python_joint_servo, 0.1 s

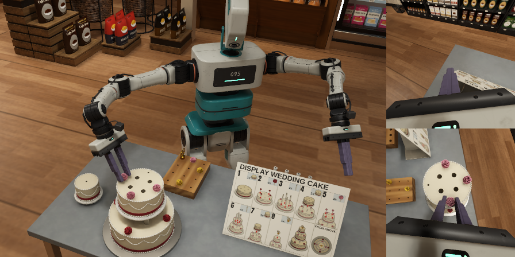R joints 99 71 -85 54 105 -89 -54, 526 -565 1069, 32 27 -91, 62 -78 -1, 27. L joints 109 28 -106 63 84 -53 39, 761 204 1132, 70 -6 -71, -6 -100 3, 0. Torso joints 393. Base. Camera 1504 -615 1979, -77 24 -59, 27 96 4
right.servo_j([1.727, 1.235, -1.477, 0.937, 1.831, -1.551, -0.937])
right.gripper.move(0.027)
left.servo_j([1.901, 0.485, -1.857, 1.105, 1.459, -0.921, 0.675])
left.gripper.move(0.000)
torso.move(0.393)
base.move(0.000, 0.000, 0.000)

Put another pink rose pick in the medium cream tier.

right.servo_j([1.721, 1.238, -1.476, 0.942, 1.832, -1.546, -0.936])
right.gripper.move(0.022)
